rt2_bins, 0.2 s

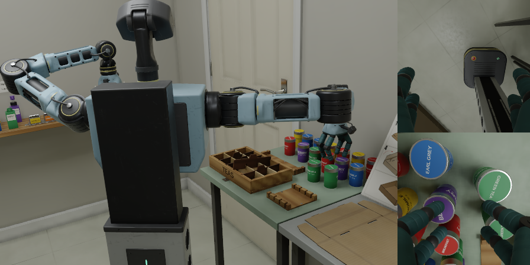R 335 -584 103, 0 1 -100, -50 87 0, 44, tips 18 -30 131, 19 30 131, -19 30 131, -19 -30 131. L 345 219 294, 0 0 -100, 0 -100 0, 112, tips 19 66 131, 19 -66 131, -19 -66 131, -19 66 131. Base. Camera -1021 -287 649, 94 13 -31, 12 -99 -7

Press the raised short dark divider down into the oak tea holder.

0 128 128 128 128 128 128 154 128 128 128 128 128 128 128 128 128 128 128 128 128 128 128 128 128 128 0 128 128 128 128 128 128 128 128 128 128 128 128 113 98 136
